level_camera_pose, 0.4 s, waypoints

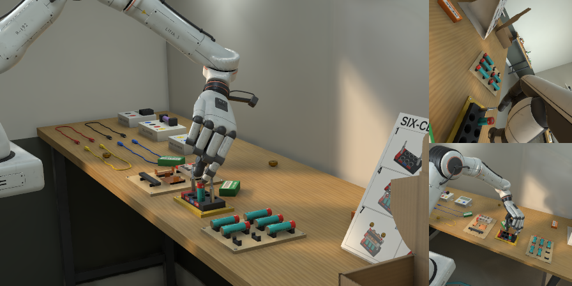R -43 473 1637, -41 90 -16, 27 -5 -96, 25, tips 21 34 177, 22 99 178, 9 61 105, -14 57 93, -30 56 84. Camera 567, -1 24 97, 100 3 0
R489618659459590484527495404025t500500500i500500500m500500500r500500500l500500500

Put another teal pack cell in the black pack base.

R502610645461590484531496405025t499500500i499499500m500501500l500499501
